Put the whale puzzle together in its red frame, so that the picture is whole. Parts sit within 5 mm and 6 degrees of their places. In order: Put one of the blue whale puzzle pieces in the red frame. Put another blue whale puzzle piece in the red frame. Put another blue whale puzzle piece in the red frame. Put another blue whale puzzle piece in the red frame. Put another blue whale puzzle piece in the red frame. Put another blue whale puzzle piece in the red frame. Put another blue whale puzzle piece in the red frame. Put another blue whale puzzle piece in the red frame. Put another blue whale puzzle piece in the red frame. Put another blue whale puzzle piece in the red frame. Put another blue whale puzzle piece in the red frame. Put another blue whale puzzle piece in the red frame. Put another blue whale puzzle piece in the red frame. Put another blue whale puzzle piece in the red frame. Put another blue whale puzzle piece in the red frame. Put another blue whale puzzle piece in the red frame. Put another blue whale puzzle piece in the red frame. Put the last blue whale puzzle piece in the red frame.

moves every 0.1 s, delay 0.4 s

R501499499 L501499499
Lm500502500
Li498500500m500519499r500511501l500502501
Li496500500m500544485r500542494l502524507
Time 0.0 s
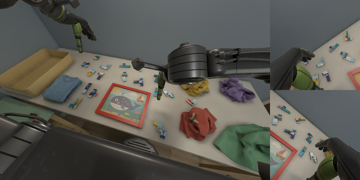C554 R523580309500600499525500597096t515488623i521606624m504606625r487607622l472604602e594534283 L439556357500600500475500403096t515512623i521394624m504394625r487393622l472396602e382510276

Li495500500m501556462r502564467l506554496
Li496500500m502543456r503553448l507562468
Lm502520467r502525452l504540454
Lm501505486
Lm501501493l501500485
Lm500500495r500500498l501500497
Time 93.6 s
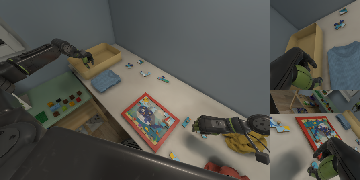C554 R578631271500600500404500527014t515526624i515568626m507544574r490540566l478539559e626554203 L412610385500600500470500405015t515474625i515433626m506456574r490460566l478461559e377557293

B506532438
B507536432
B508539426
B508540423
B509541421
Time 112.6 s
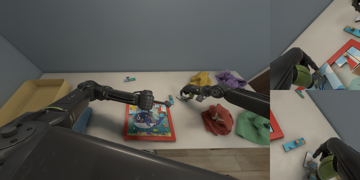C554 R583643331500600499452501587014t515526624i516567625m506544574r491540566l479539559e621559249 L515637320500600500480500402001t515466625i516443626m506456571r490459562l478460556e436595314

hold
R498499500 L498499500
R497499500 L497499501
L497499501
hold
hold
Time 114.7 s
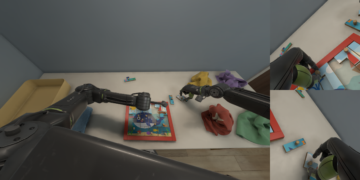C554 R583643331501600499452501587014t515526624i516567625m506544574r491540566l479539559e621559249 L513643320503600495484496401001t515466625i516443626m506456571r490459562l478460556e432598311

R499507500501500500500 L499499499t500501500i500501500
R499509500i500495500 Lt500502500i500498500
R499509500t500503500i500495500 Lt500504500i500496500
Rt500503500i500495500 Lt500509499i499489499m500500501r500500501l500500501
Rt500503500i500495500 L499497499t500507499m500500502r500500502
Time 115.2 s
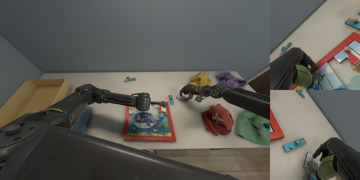C554 R583644331501600499452501587012t515528624i516565625m506544574r491540566l479539559e621559249 L513644320503600495484496401002t515466625i516443626m506456571r490459562l478460556e432598311

Rt500503500i500495500 L499488499t500504500i499494500l500500502
R499497499t500503500i501495500 L498479502m500500502r500500502e501489507
R499486499t500501500 L493477512500501500500m500500502
R498473499t500502499i500497498m500500499l500500499 L486481524501503500500t500499500r500500502l501501501
R494467498500501500500m500500498r500500498 L478489537501506501500r500501501
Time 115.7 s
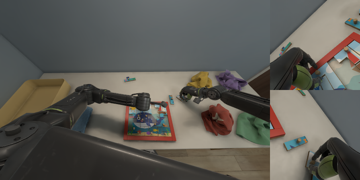C554 R583647331500600499452501587003t515533624i516558626m506544574r491540566l479539559e621561250 L513643320503600495484495401015t515474624i515433625m506456572r490459563l478460557e432598311

R489470495500503500500t500505499i500496499m500500497l500500498 L473495546501507501500
R476480490499508500500 L474498548502507500500i500500499
R464490485499512500500r499501498l501500498e500508498 L476499544502506500500
R455496482500515500500e497521502 L476499543502506500500
R449499479500519500500e492523512 L474499546502507500500
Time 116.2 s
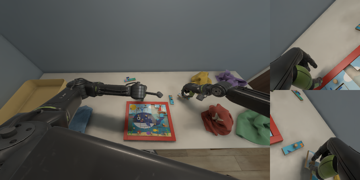C554 R581637331500600500453501588002t515532624i516556625m506544573r491540565l478539559e622558248 L506635332502600496478496402015t515474624i515432626m507456574r490460566l479461559e425591314

R442499478500521500500 L472500551501507501500
R440498479500522500500 L471500553501507501500
R441500479500522500500 L472501551502507500500e493487502
R442502478500522500500 L473504548502507500500
R449505479500519500500 L478508538502506500500
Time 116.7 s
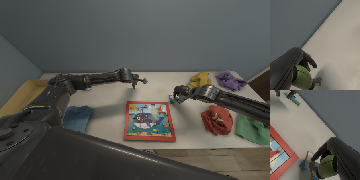C554 R560633323501600499477501597002t515533624i516556626m506544571r490541562l479539556e621563248 L494635358501600498466499406014t515474624i515433625m506456574r490460566l479461559e412583314

R462510484500514499500e461525531 L488514521
R478514490500509499500e473518517 L496513506501501500500
R491516495e487512505 L500507500
R499513498t502503499m500500499e496507499
Re500502499
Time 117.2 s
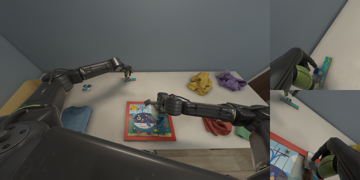C555 R530634312500600500514500599002t515533624i516556626m506544571r490541562l479539556e605578269 L481638383501600500456501410014t515474624i515433625m506456574r490460566l479461559e410578314

hold
hold
hold
hold
R501499499 L501499498
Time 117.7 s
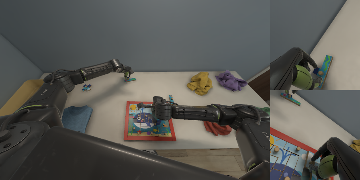C555 R526640311501600500520500598002t516533624i516556626m506544570r490541562l479539556e597584273 L480641384501600501455501411014t515474624i515433625m506456574r490460566l479461559e410579314

R502500499 L502499498
hold
Rt499504500
hold
hold
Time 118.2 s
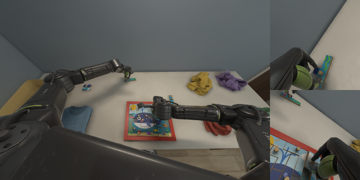C555 R526640311501600500520500598002t516533624i516556626m506544570r490541562l479539556e597584273 L480641383501600501455501410014t515474624i515433625m506456574r490460566l479461559e410579314

R499500500502498492500
R498502501503496486500
R498501501502497489500
hold
hold
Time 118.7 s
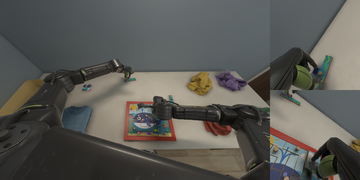C555 R527641311502600500519500598002t515533625i516556626m506544570r490541562l479539556e597584273 L481641383501600501455501410014t515474624i515433625m506456574r490460566l479461559e411579315

hold
hold
R500499499498506501500
R500499499496511502500
R500499499496508502500
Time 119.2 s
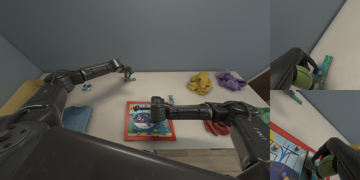C555 R527641311515599503516495599002t515533625i516556626m506544570r490541562l479539556e592584277 L481641383501600501455501410014t515474624i515433625m506456574r490460566l479461559e411579314

R500500499
hold
hold
R501498500500500499500
R501499500
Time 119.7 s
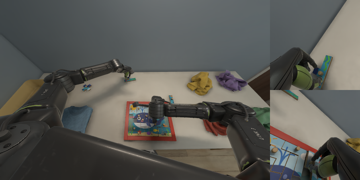C555 R527641311513599497526500597002t515533625i516556626m506544570r490541562l479539556e591586277 L481641383501600501455501410014t515474624i515433625m506456574r490460566l479461559e411579314

R501502500
R501506499
R501507500
R501506500e499499501
hold
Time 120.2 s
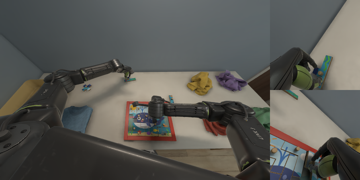C555 R527641311513599496526500597002t515533625i516556626m506544570r490541562l479539556e590586278 L481641383501600501455501410014t515474624i515433625m506456574r490460566l479461559e411579314

hold
R500500499
hold
hold
hold
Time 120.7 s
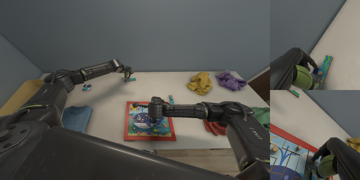C555 R527644312513599496526500597002t515533625i516556626m506544570r490541562l479539556e590586278 L481641383501600501455501410014t515474624i515433625m506456574r490460566l479461559e411579315

R501499499t500502499i500498499 L500503499t500495500i500504500
Rt501500500i500499500 L500507499
Rt500498500i500502500 L500510499500501500500t500495500
R500499499t500496500i499504500 L501509499t500495500i500504500
Rt500490499i499512499m500500501r500500501l500500501 L501505499t500496500i500504500
R500497499t500492499m500500502r500500502l500500502 Lt500496500
R501490499t500497500i499508500m500500502 Lt500495500i500504500
R503482500t500501500m500500502r500500502l500500502 L501496499t500495500i501504500
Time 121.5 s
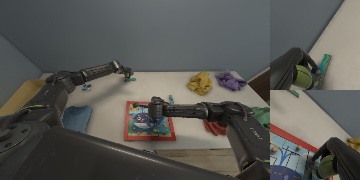C555 R527644312513599496526500597004t515531625i516557626m506544570r490541562l479539556e590586278 L481644384501600500455501411008t515469624i515436625m506456574r490460566l479461559e411581314

R514482506500502501500m500500502 L500486499t500499500i500502500
R526485513501503502500 L500475498t500498499i500503499m500500499r500500499
R539490518501503504500t500501500r500500501 L501470494501502500500m500500498r500499498l500500499
R547495522502504505500m500500501e536482476 L502471487501507500500t500495499i500504499m500500497l500500498
R551497525502505505500 L503479471500516500500r500499498
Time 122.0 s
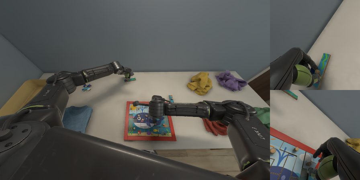C555 R528640312513599496526500597016t515525625i515568626m506544573r490541565l478539559e591585278 L481644383501600500455501411001t515464625i516440626m506456574r490460566l479461559e412581314

R550499525502505505500 L503489456499525500500
R546502523502504505500 L503496448499531500500e476490488
R540506520502504504500 L504498445500533500500
R525511512 L505499444500533500500
R511514505 L504501443499533500500
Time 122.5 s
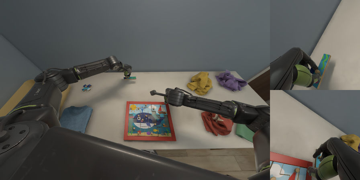C555 R550637324506600498533500594014t515526624i515568626m506543574r490541566l478539559e606577268 L481632375501600501441501420000t515464625i516441626m507456571r490459563l479461557e405576313

R503510501 L504500443499533500500
L504499443499533500500
L504499444499533500500
L505500443499533500500
L505500443499533500500e502501502
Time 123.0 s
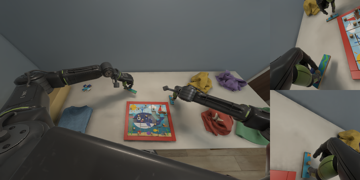C555 R564642331501600499538501593014t515526624i515568626m506543574r490541566l478539559e613576260 L483632346501600500406501467000t515464625i516441626m507456571r490459563l479461557e394572307

L505500444499533500500
L504500445500532500500
L504502446499531500500
L504508457499525500500
L503513471499517500500
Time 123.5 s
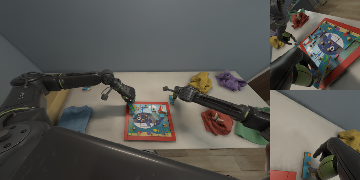C554 R564643331501600499537500593014t515526624i515568626m506543574r490541566l478539559e612576260 L485632316501600500404501526000t515464625i516441626m507456571r490459563l479461557e392572305

L501514485500508500500
L500513495
L500508499500500500500
hold
hold
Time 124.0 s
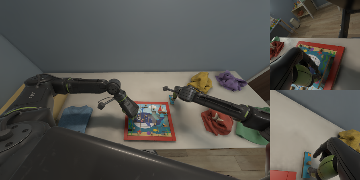C554 R564643331501600499537500593014t515526624i515568626m506543574r490541566l478539559e612576260 L487636294501600499424501565000t515464625i516441626m507456571r490459563l479461557e397577308

hold
L500500501495502502500
L500502503492503503500
R500499499 L500502503494502502500
Lt502496499m500500499r500500499l500499499
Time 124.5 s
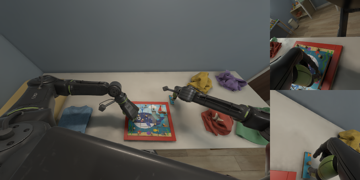C554 R564643331501600499537500593014t515526624i515568626m506543574r490541566l478539559e612576260 L487639294500600499425501566000t515464625i516441626m507456571r490459563l479461557e398579307

hold
hold
L500499499
L500499499501500500500
L499497498505501500500
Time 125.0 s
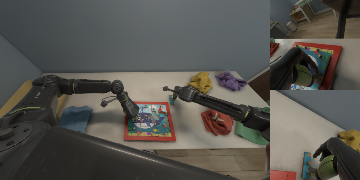C555 R564643331501600499537500593014t515526624i515568626m506543574r490541566l478539559e612576259 L487640295498600490427505568000t515464625i516441626m507456571r490459563l479460557e400580309

L498495496510502500500e498492502
hold
Lt499496499
L500499499500500500500
hold
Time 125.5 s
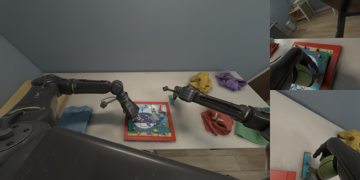C555 R564643331501600499537500593014t515526624i515568626m506543574r490541566l478539559e612576259 L487639294497600496427501569000t516464625i516441626m507456571r490459562l478460556e400580309

L500500500
L501502501495504500500
L502504502490507500500
L502503502492505499500
L500500501497502500500
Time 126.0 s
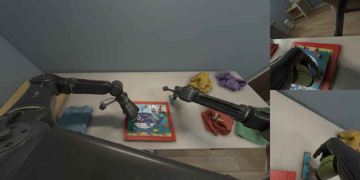C554 R564642331501600499537500593014t515526624i515568626m506543574r490541566l478539559e612576260 L487639294497600500428498569000t515464625i516441626m507456571r490459562l478460556e400578309

L499499499
hold
hold
L500499499
L500499499500498500500
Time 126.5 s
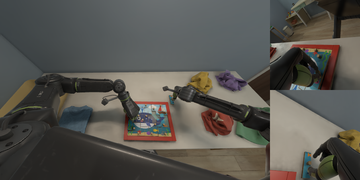C555 R564643331501600499537500593014t515526624i515568626m506543574r490541566l478539559e612576259 L487640295497599490433506574000t515464625i516441626m507456570r490459562l478460556e403580310

L500498499500495500500
L499498499500495500500
L499500499
L500503499
L500505499
L500505499
